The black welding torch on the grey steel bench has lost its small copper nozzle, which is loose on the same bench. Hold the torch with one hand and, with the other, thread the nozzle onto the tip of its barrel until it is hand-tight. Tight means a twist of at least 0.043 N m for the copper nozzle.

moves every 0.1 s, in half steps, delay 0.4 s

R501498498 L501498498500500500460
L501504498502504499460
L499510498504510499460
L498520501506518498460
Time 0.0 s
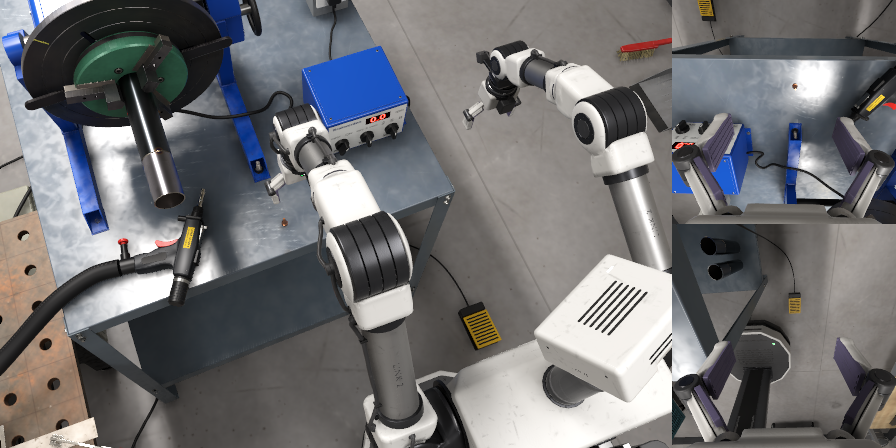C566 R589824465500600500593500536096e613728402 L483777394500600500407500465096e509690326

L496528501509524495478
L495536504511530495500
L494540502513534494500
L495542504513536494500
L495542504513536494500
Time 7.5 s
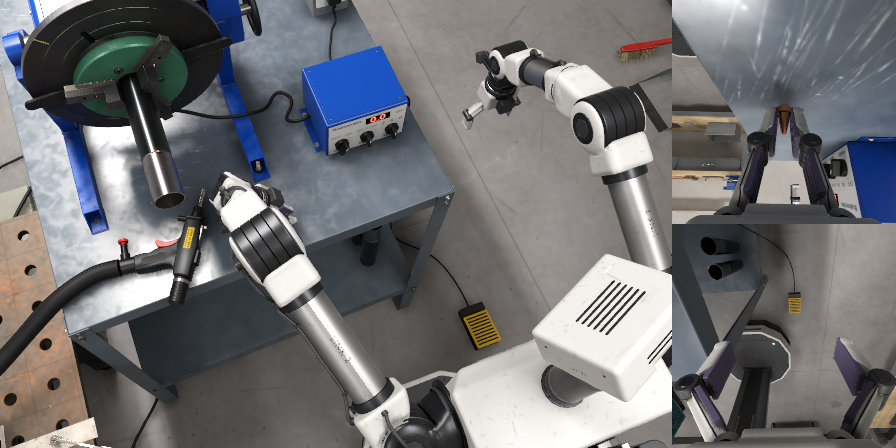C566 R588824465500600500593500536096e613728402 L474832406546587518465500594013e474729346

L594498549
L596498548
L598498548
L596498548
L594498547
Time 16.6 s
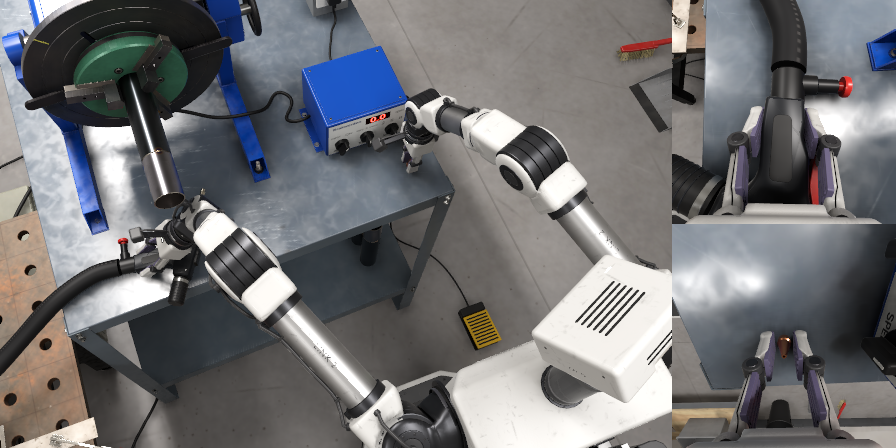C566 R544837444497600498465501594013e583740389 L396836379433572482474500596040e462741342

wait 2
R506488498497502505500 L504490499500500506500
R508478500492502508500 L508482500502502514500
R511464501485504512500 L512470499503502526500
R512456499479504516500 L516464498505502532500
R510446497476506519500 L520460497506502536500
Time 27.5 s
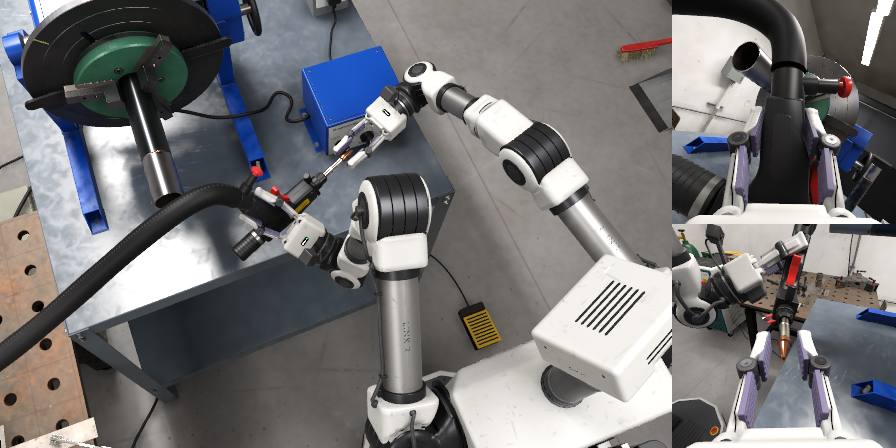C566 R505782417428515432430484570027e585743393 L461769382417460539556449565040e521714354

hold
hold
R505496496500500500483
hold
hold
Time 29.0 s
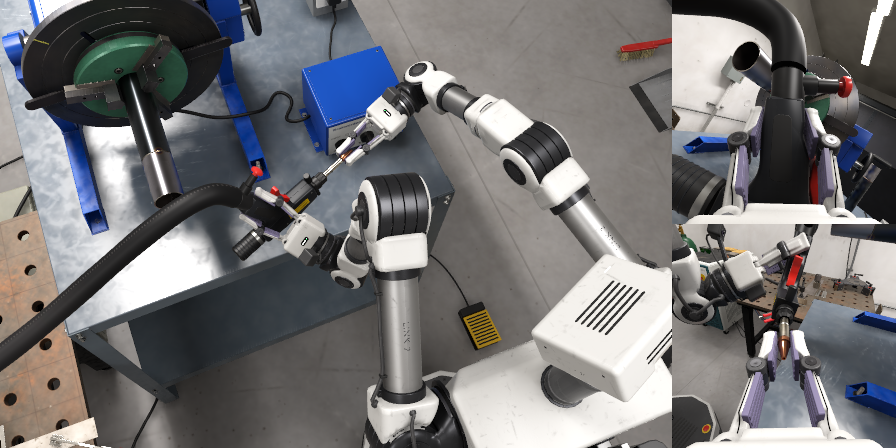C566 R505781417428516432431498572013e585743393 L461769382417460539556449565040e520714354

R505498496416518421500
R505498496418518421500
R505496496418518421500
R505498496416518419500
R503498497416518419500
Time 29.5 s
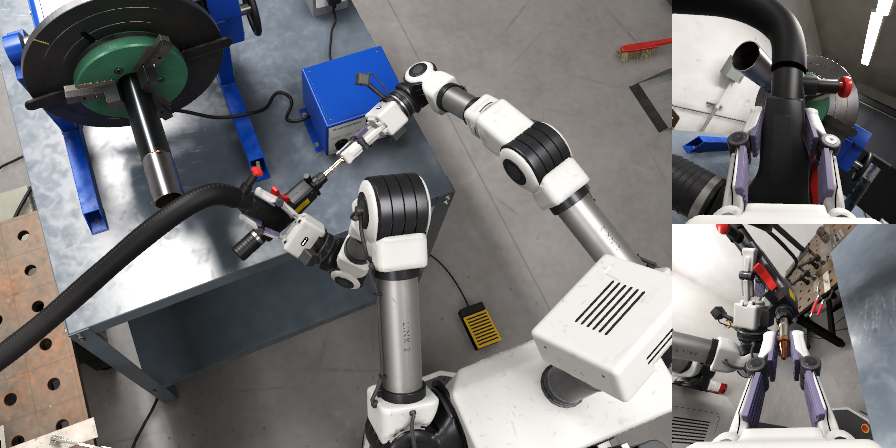C566 R505781417428515432473584547013e585743393 L461769382417460539556448565040e520714354

R503498497416518421500
R505496496416518421500
R505496495416518419500
R505496495416518421500
R505498495416518421500
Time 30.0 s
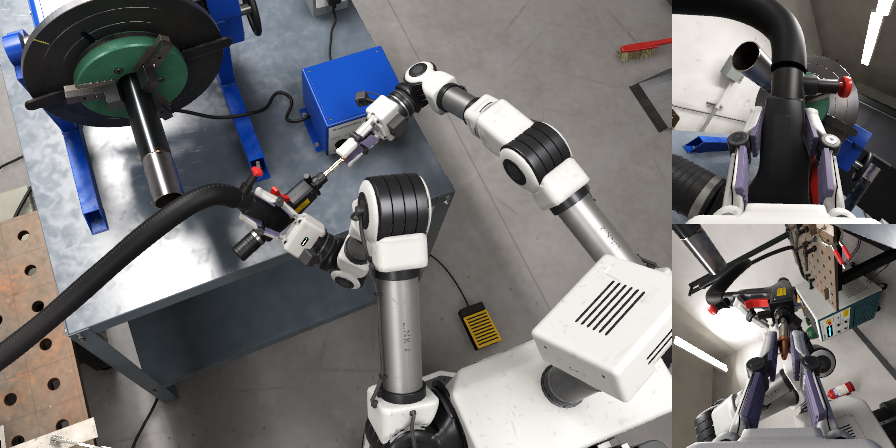C566 R505781417428516432542588476013e585743393 L461769382417460539556448565040e520714354

R505498496416518421500
R503498497416518419500
R503496497416518419500
R505496496416518421500
R505496496416520421500
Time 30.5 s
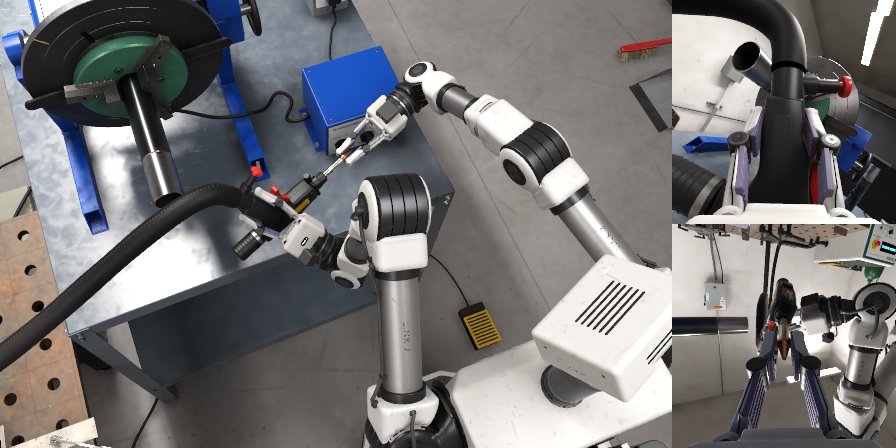C566 R505781416429515432570506428013e585743393 L461769382417460539556448565040e520713354

R505498495418518421500
R505498496418518421500
R505498496422518426500
R503496497449512452500
R503496497480504479500
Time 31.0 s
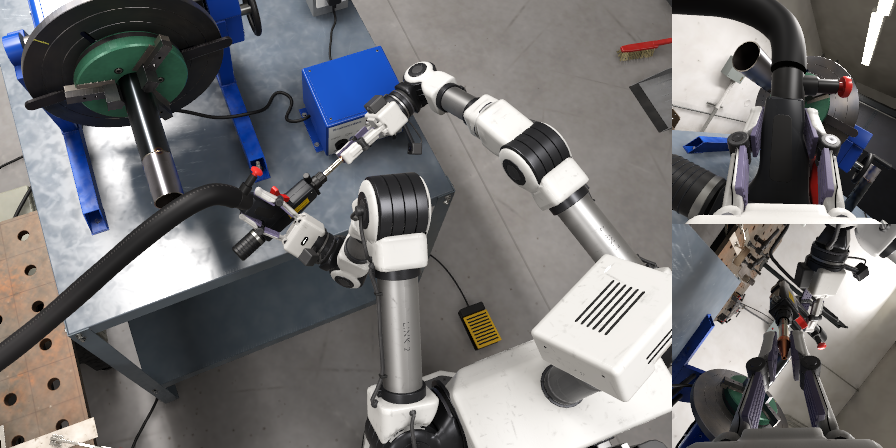C566 R505781417428515432529417452013e585743393 L461769382417460539555448565040e521714354

hold
R505498496
hold
R505498496501500502514
hold
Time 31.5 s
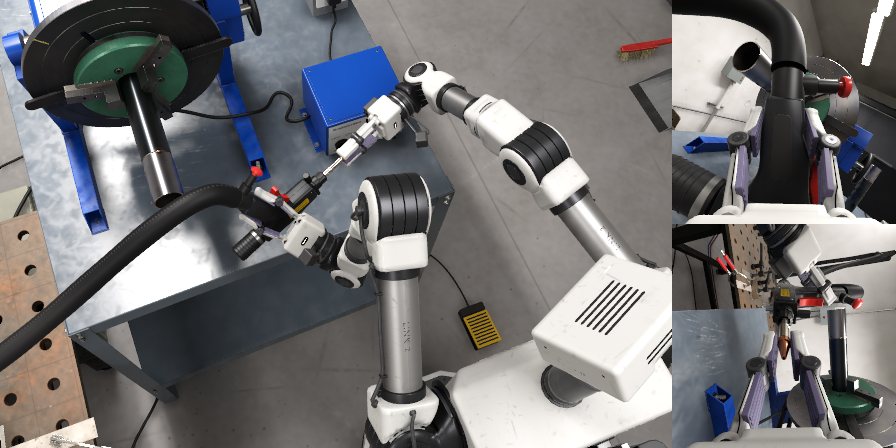C566 R504781417428516432479402500013e585743393 L461769382417460539555448565040e521714354

hold
hold
R505496496517496516500
R505496496547490543500
R505498496570486566500
R505498496579484576500
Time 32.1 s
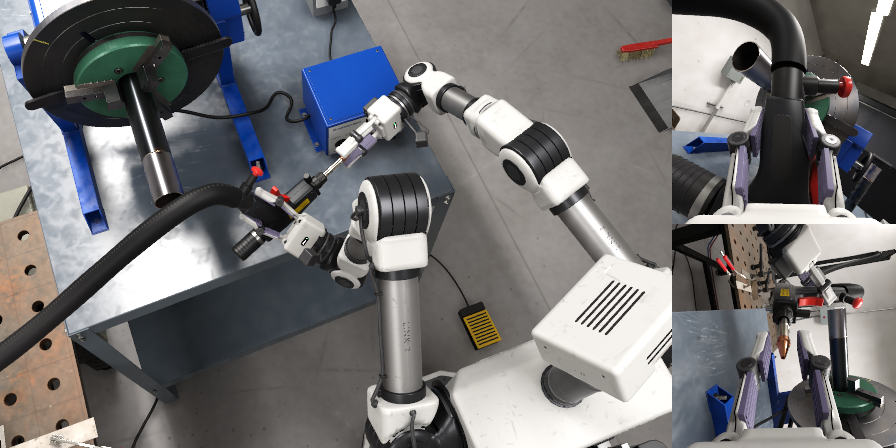C566 R504781417428515432479402500027e585743393 L461769382417460539556449565040e520714354

R505498496579482576500
R508496498578482574500
R508496498581484575500
R505496496579484576500
R505498495579482576500
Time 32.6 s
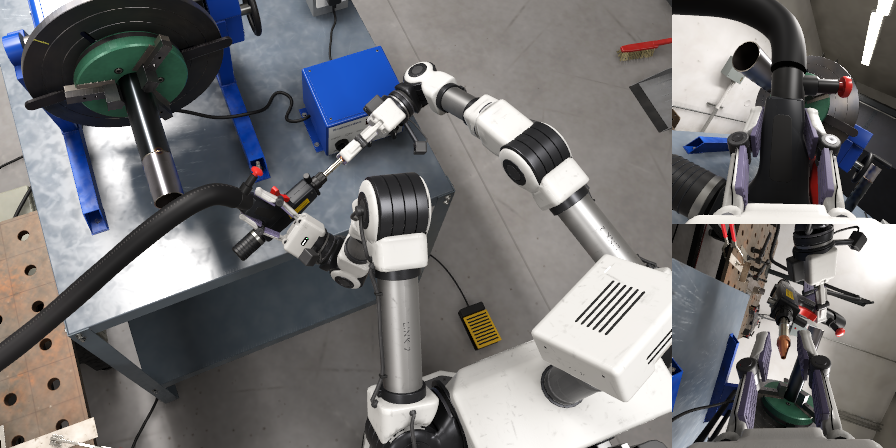C566 R504781416428515432519411459027e585743393 L461769382417460539556449565040e520714354

R505498496579482576500
R506498498579484576500
R505498496578484574500
R505496496579482576500
R505496496578482574500
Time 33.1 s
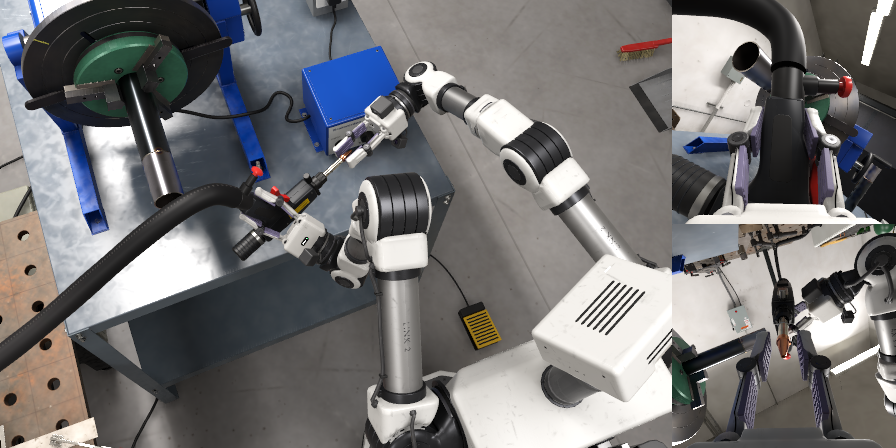C566 R505781416428516432566485427027e585742393 L461769382417460539556449565040e520714354

R505498496581484575500
R505498496581484575500
R505496496579482576500
R505498496578482574500
R505498496578484574500
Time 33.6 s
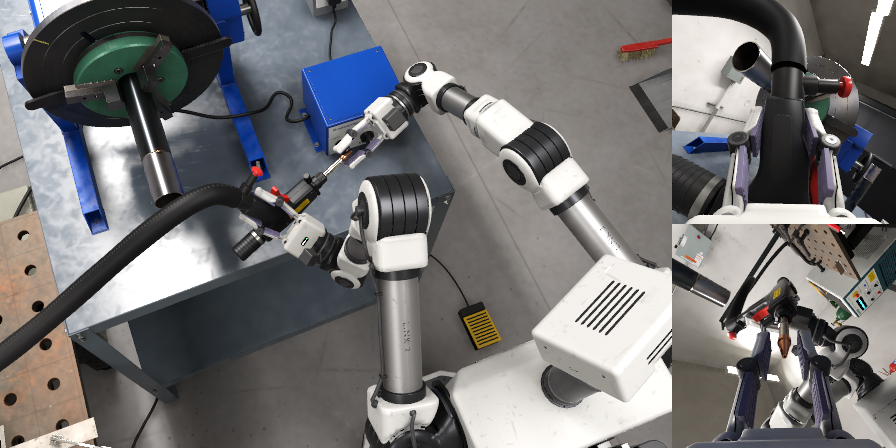C566 R505781417429515432555572458027e585743393 L461769382417460539556449565040e520714354

R505496496579484576500
R505496496579482576500
R505498496581482575500
R505498496578484574500
R505496496579484576500
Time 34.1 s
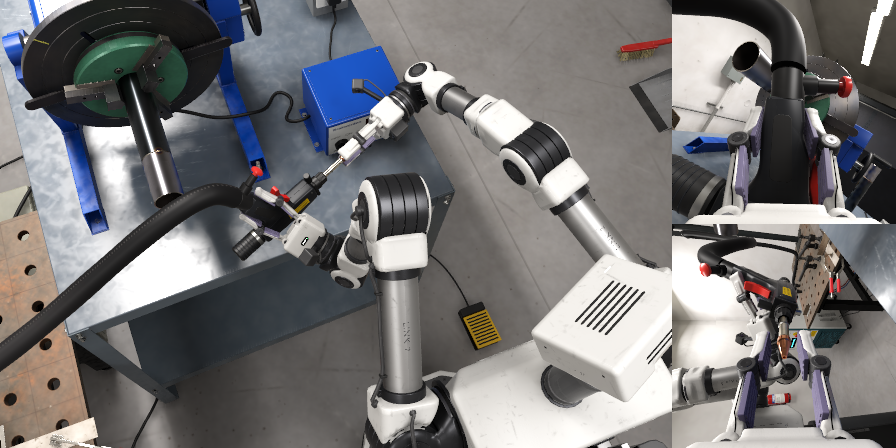C566 R505782417428515432496596527027e585742393 L461769382417460539556449565040e520714354

R505496496581484575500
R505498496581482575500
R505498496581482575500
R505498496579484576500
R506496498562488560500
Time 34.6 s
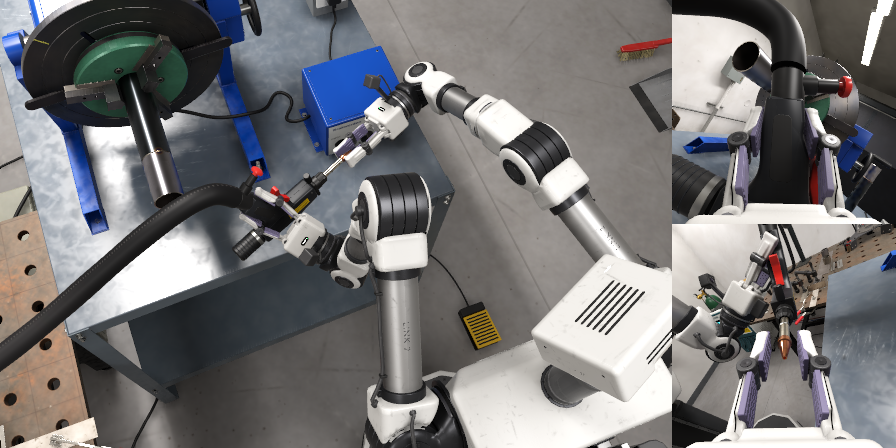C566 R505781417428515432440536571027e585743393 L461769382417460539556449565040e520714354

R505496496533492530500
R505498496509498510500
R505498496501500502500
hold
R505496496500500500483
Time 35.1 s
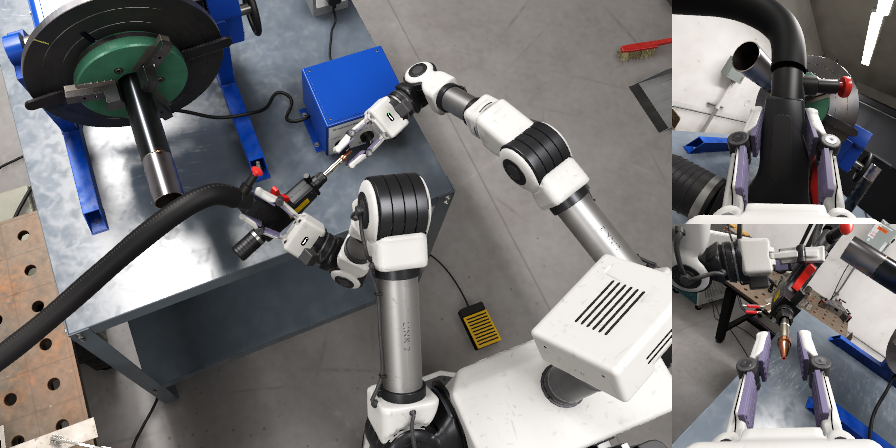C566 R505781417428515432436448556027e585742393 L461769382417460539556449565040e520714354

hold
hold
hold
R505498496495500495500
R505498496469506471496
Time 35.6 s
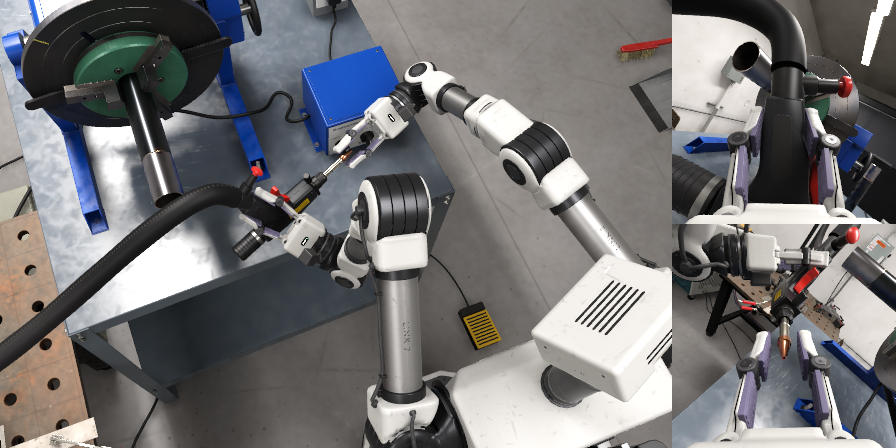C566 R505781417428515432437443553027e585743393 L461769382417460539556449565040e520714354

R505498496441512444500
R505496496427516429500
R505498496424516427500
R505498496424516427500
R505498496422516426500
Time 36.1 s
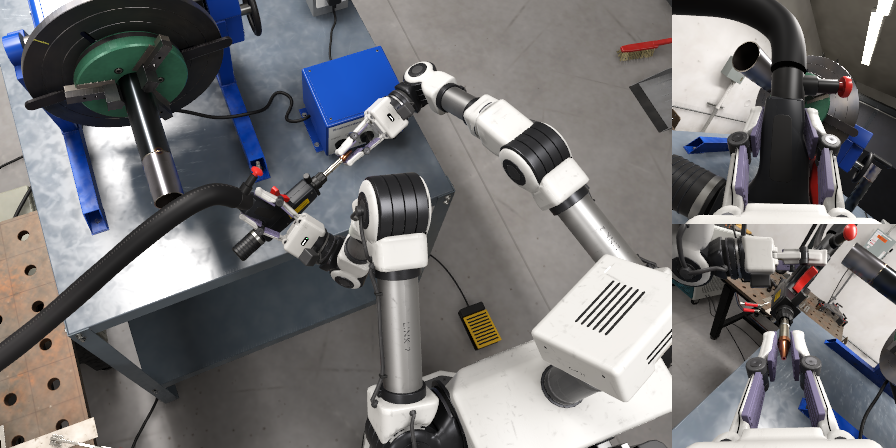C566 R505781416428515432434453559013e585743393 L461769382417460539556449565040e520714354

R505496496422518426500
R505496496422518426500
R505498496424516425500
R505498496422516426500
R505498496422516426500
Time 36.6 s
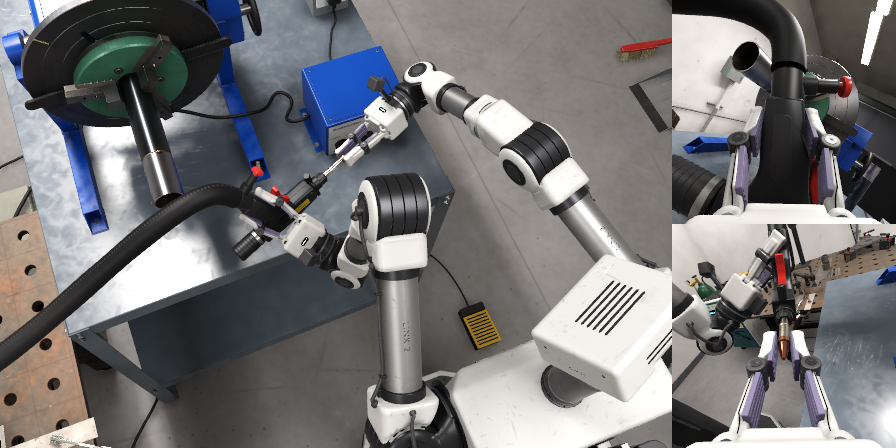C566 R504781416429515432442542570013e585743393 L461769382417460539556449565040e520714354

R505496496424516427500
R505498496424516427500
R505498496422518426500
R505498496422518426500
R505496496424516425500
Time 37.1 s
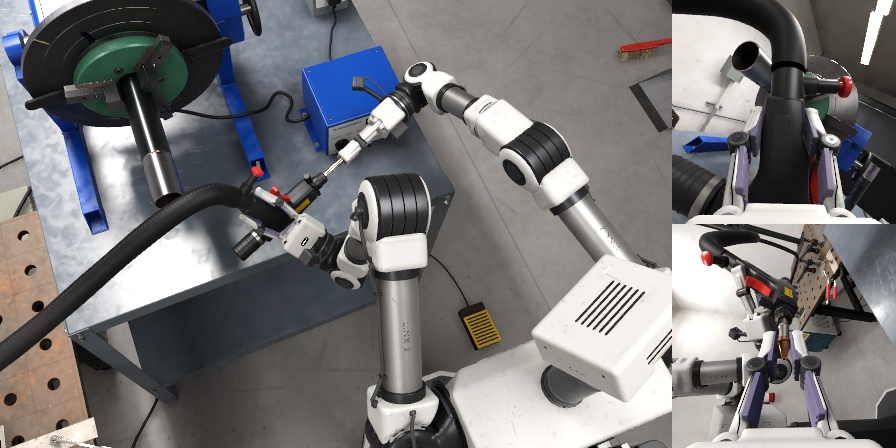C566 R505781416429515432500598522013e585743393 L461769382417460539556448565040e520714354

R505496496424516427500
R505496496422516426500
R505496496422518426500
R505498496422518428500
R505498496422516428500
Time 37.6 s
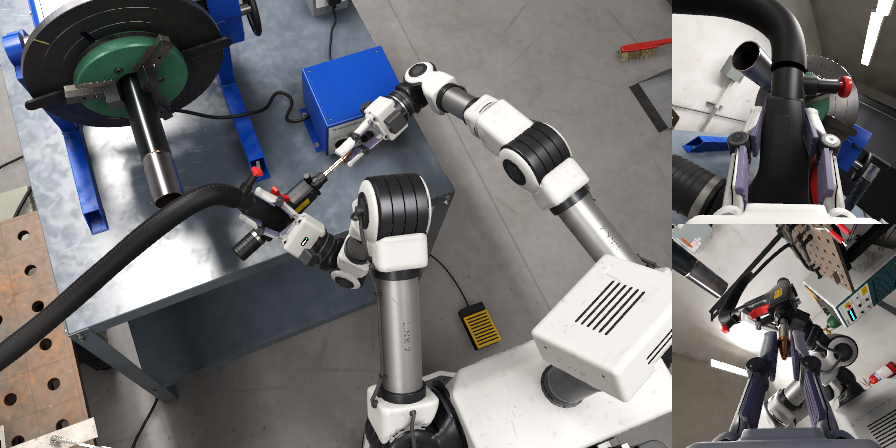C566 R504781416428516432557569456013e585743393 L461769382417460539556448565040e520713354

R505498496422516426500
R505496496424516425500
R505496496424516427500
R505496496433516435500
R503498497444514447500
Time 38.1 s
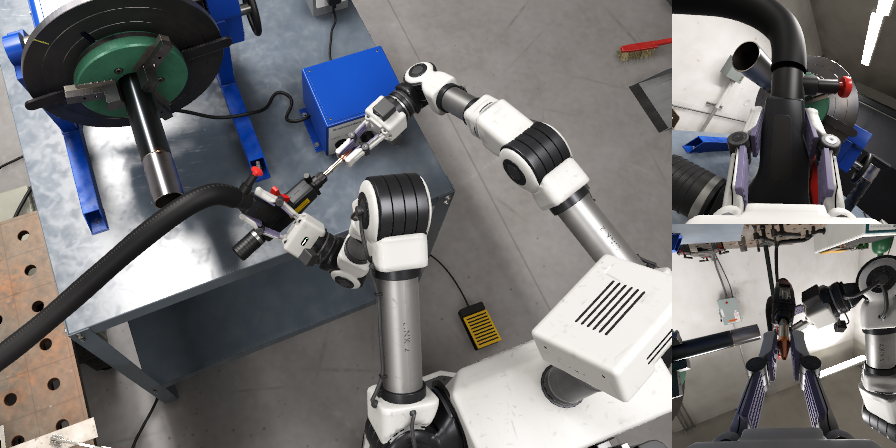C566 R505782416428515432566482427013e585743393 L461769382417460539556448565040e521713354

R505498496457510458500
R505498496466506468500
R505496496475504478500
R505496496484504486500
R505496496492502492500
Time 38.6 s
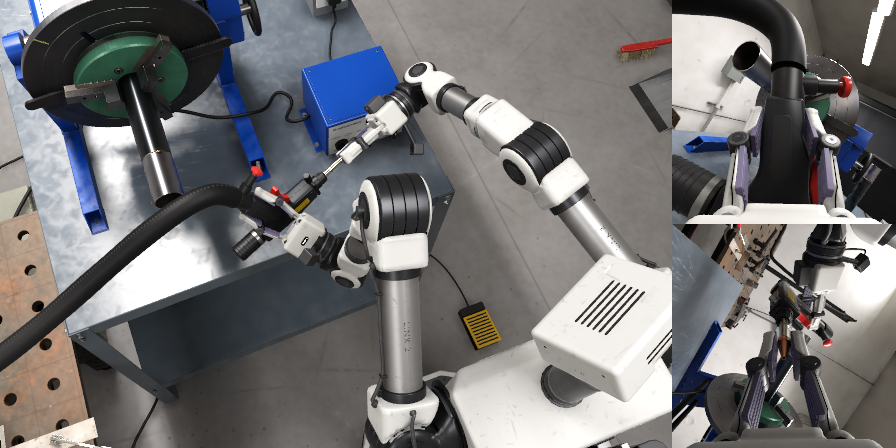C566 R504781416428515432524414455013e585742392 L461769382417460539555448565040e521713354

hold
R505498496
hold
hold
hold
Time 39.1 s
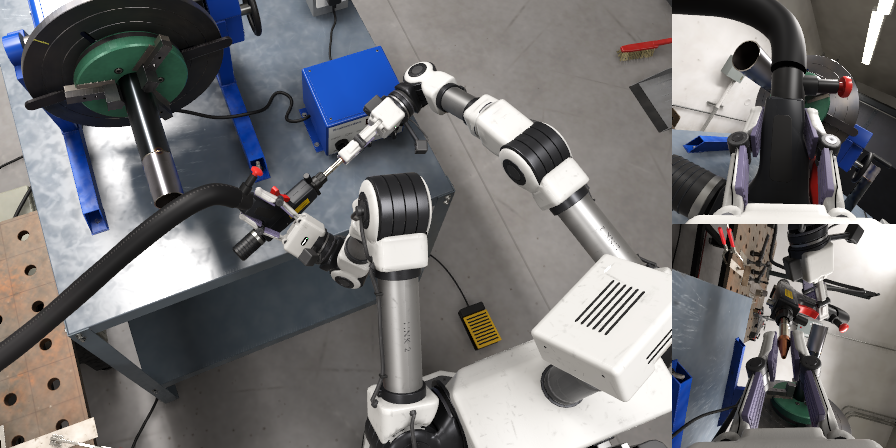C566 R504781416428516432506404472013e585742392 L461769382417460539555448565040e521713354

R505498496500500500527
hold
hold
hold
R508496500
R522492513
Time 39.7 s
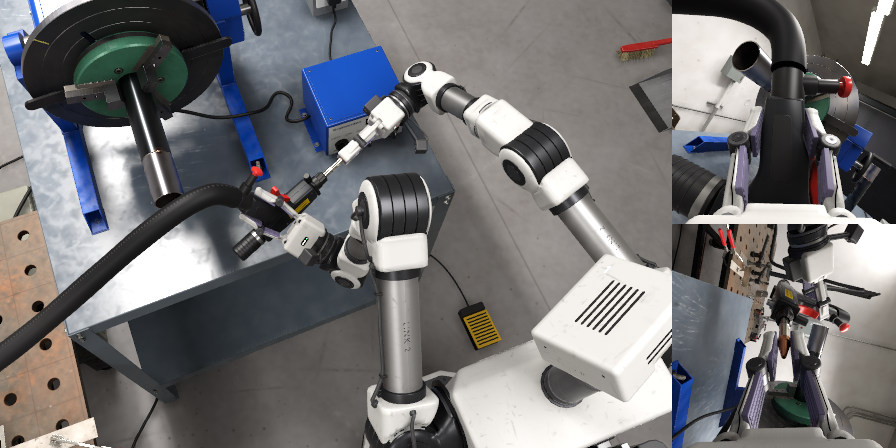C566 R504781416429516432505404472015e585743393 L461769382417460539556448565040e521713354

R539490529
R553488542
R556488545 L504496499
R550488540 L492506494498498499500
R542490534 L477520485493494496500
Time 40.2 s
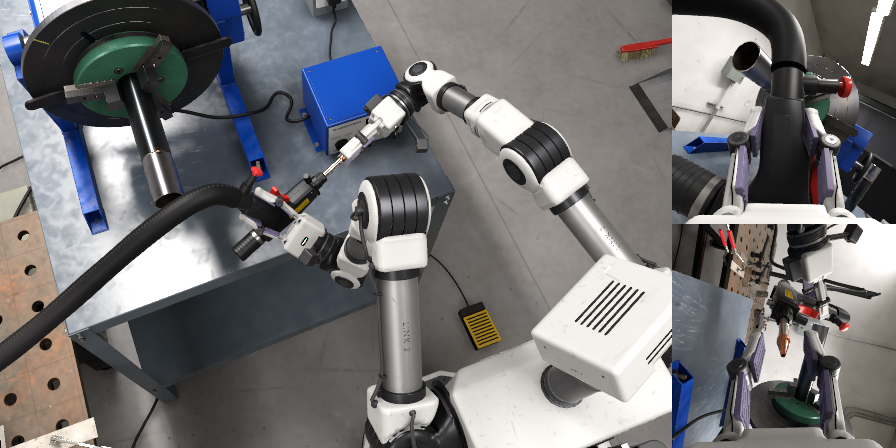C566 R505781417429516432505404472040e586743393 L461769382417460539556449565040e520714354

R531490523 L458538476489488491500
R523494515 L444550470487484489500
R514496505 L433560466484480486500
L428566466481480484500
L426568471483478482500
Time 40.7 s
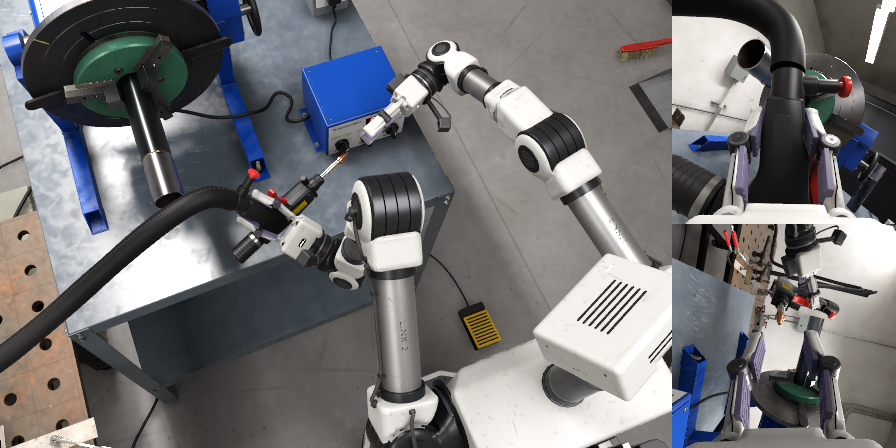C566 R517779429429516432505404473040e594746400 L459772381416462538553449568040e516714354

L424570479483478482500
L423570490481478482500
L421570501480478481500
L422566511482480480500
L424564517482480480500
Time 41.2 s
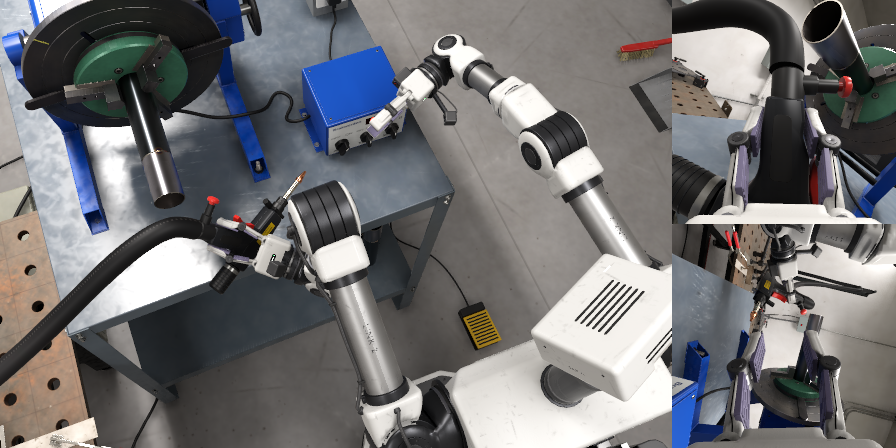C566 R519778431429516432505404472040e596747401 L441788373406478527534455582040e493721352

L428562518483480476500
L432558518484480473500
L446548515487482468500
L459538511489486466500
L469528508492490463500
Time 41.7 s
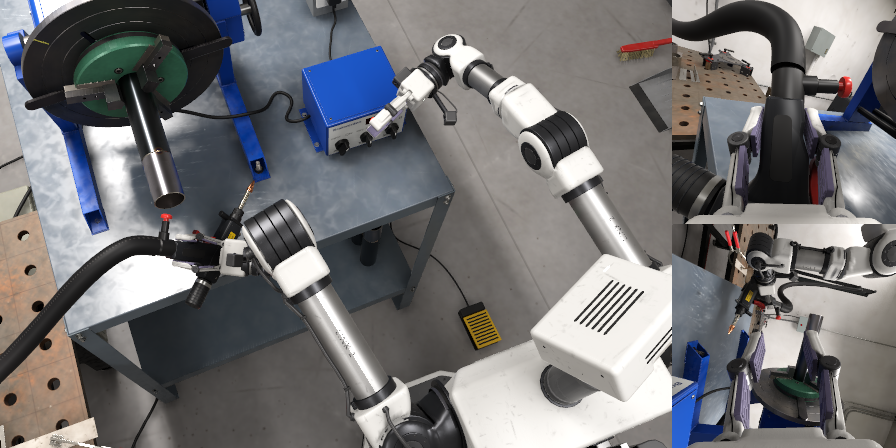C566 R519778431429516432505404472040e596747401 L420808374400496509509466594040e477733350

L475524507494492462500
L479520506496494462500
L483520505496496462500
L485518504496496464500
L488518503497498468500
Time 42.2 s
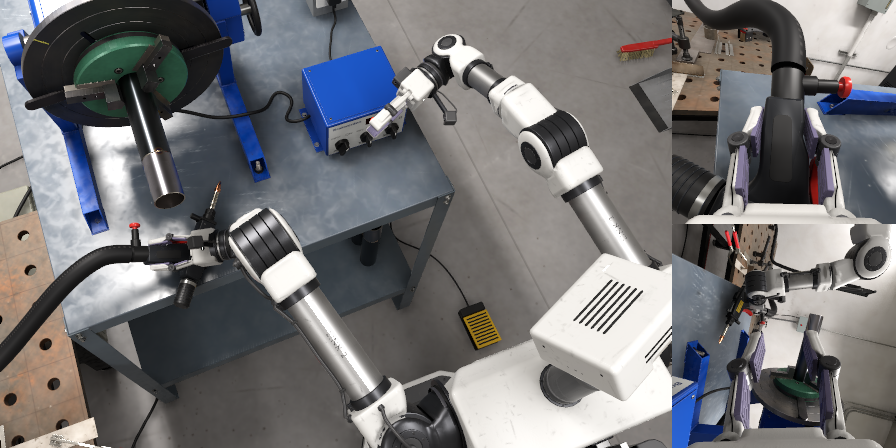C566 R519778431429516432505404473040e596746401 L405822377403523491486479597040e471738348

L490518503498500469500
L494516502496500472500
L496514501498500476500
L498512501499500480500
L500512500500500484500
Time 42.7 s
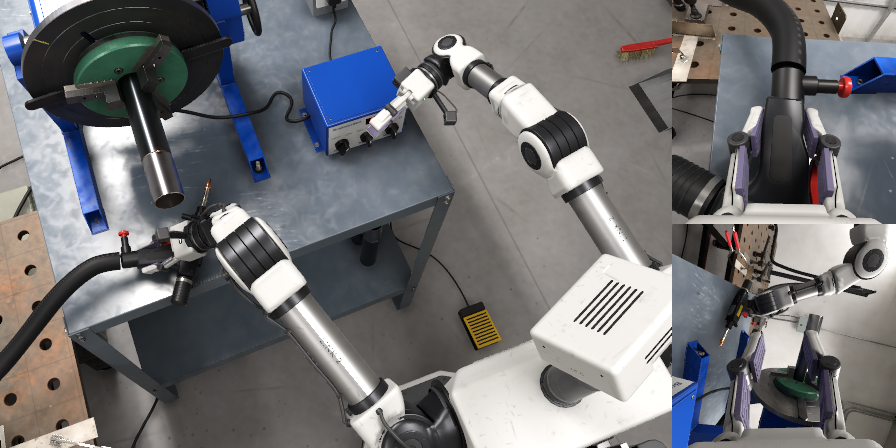C566 R519778431429516432505404473040e596747401 L399829379416552484476490597040e467737344

L502510499501502487500
L502506499500500492500
L501502498498500494500
hold
L503498497
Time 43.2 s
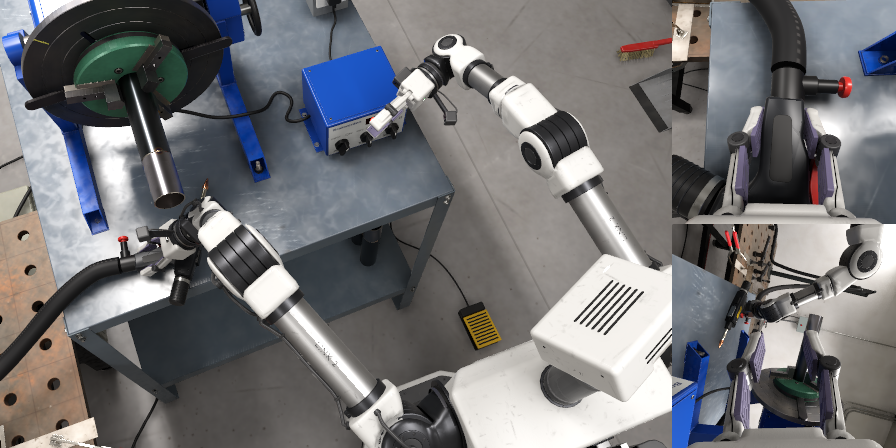C566 R520778431429516432505404473040e596747401 L396835379429568482474498597040e464739342

hold
hold
hold
L504498499
R503498497
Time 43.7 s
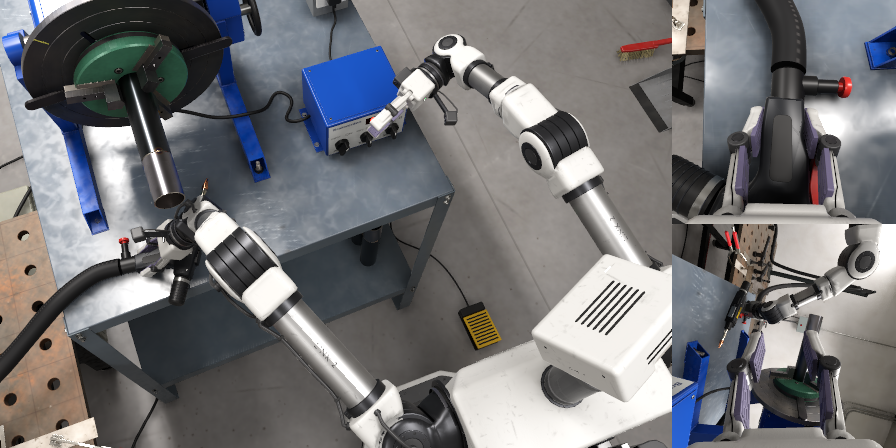C566 R520778431429516432505404473040e596747401 L396836379432571482474500597040e463740342

hold
hold
R503498497
hold
hold
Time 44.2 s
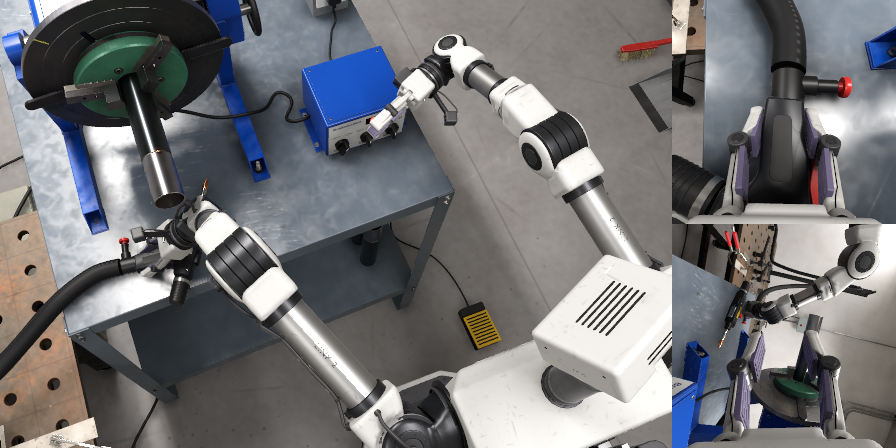C566 R520778431429516432505404472040e596747401 L396836379432571482474500597040e463740342

L504492499
hold
hold
hold
hold
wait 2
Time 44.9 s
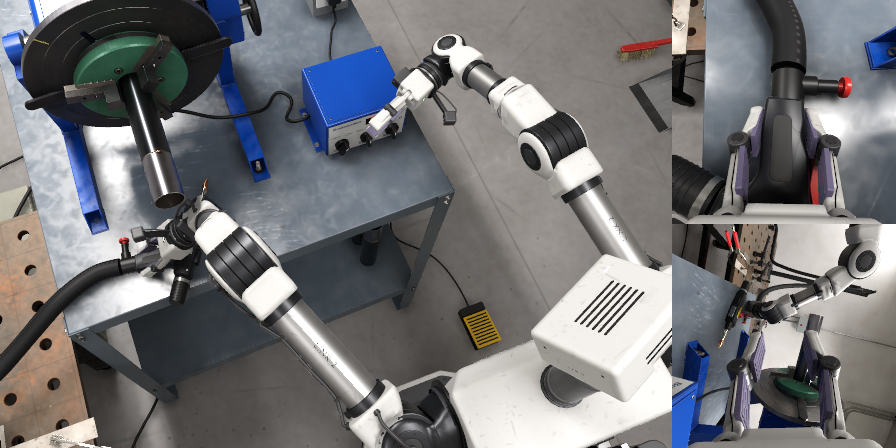C566 R519778431429516432505404473040e596747401 L396836379432571482474500597040e463740342

L506492498500500500500
hold
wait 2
L503498497500500500524
hold
hold
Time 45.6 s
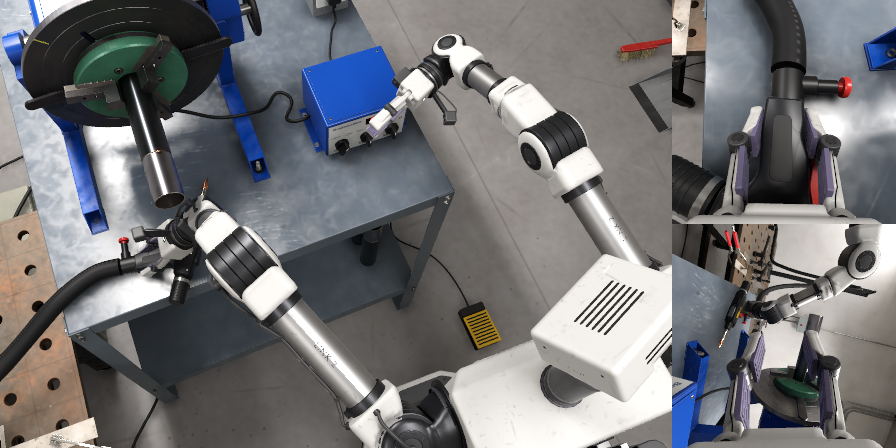C566 R519778431429516432505404473040e596747401 L396836379431570482474500597040e463740342

hold
L503494497
L506480498499500502500
R505498495 L511460495498500509500
L521442484497500513500
L528432465497500513500
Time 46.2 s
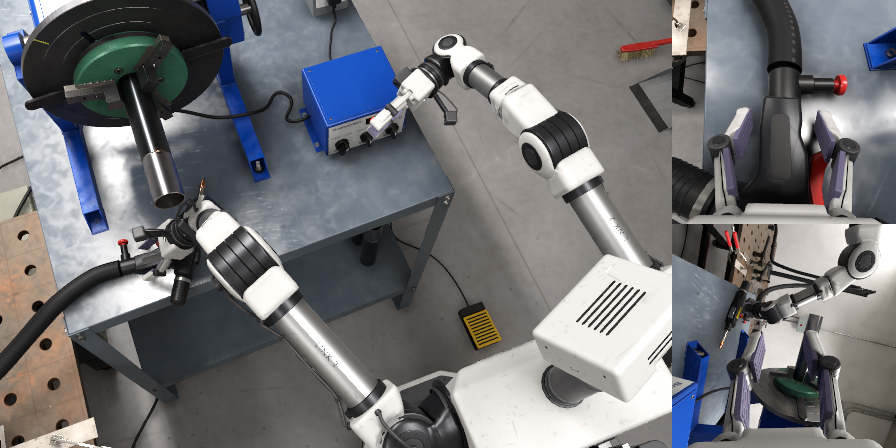C566 R520778431429516432505404473040e596747401 L396836379431570482474500597064e463740342

L535442437
L539456415
L538466411
L534472420498498501500
L530476434
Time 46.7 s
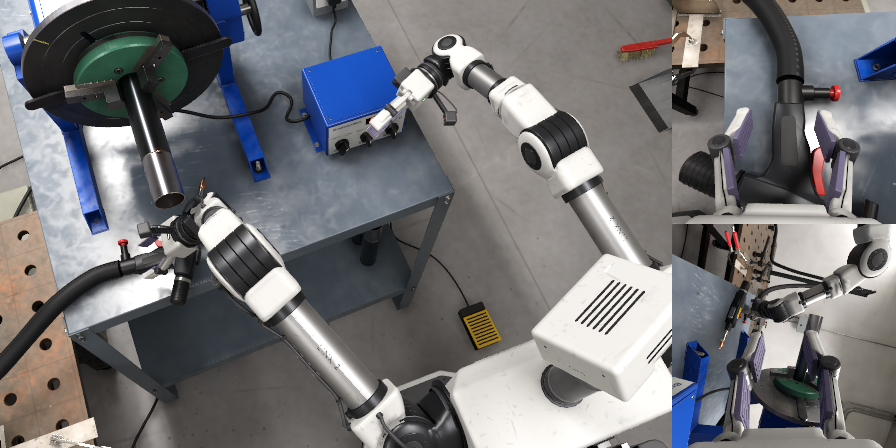C566 R520778431429516432505404473040e596747401 L399826377427565481475499597064e465732339

L525480446
L520486459
L513490472
L508494485
hold
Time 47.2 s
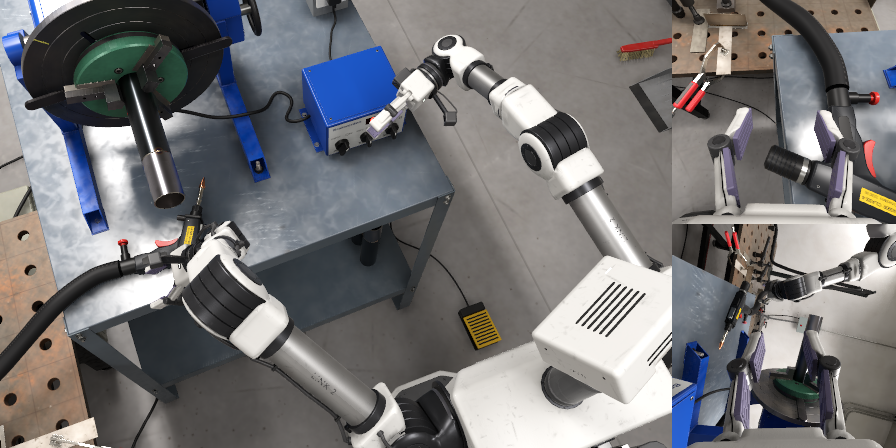C566 R519778431429516432505404472040e596747401 L408817357426564482475499597064e459719321

hold
hold
hold
hold
hold
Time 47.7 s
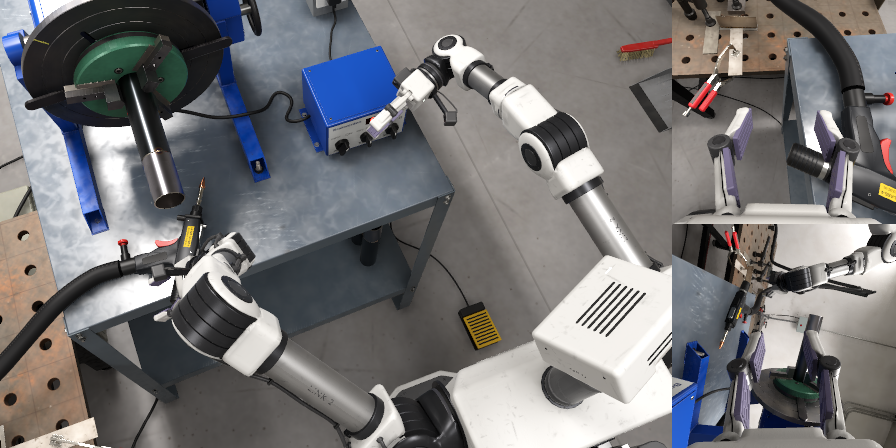C566 R519778431429516432505404473040e596747401 L411815351426564481474500597064e457717315

hold
hold
hold
hold
hold
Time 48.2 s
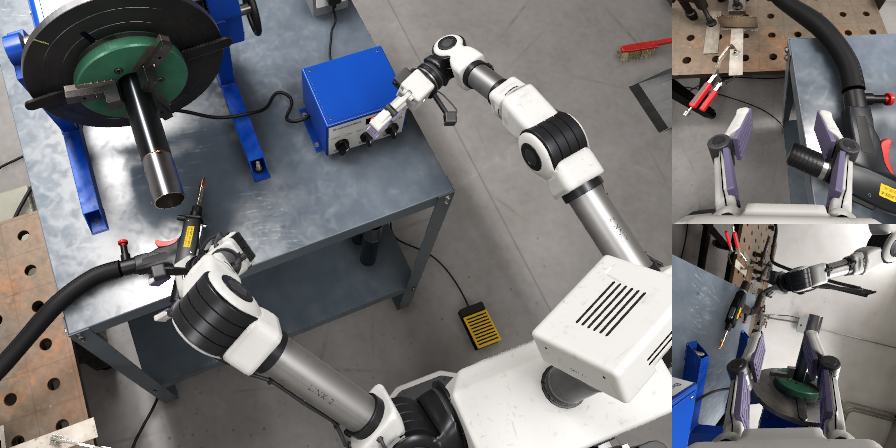C566 R519778431429516432505404473040e596747401 L411815351426564480474500597064e458717315

hold
hold
hold
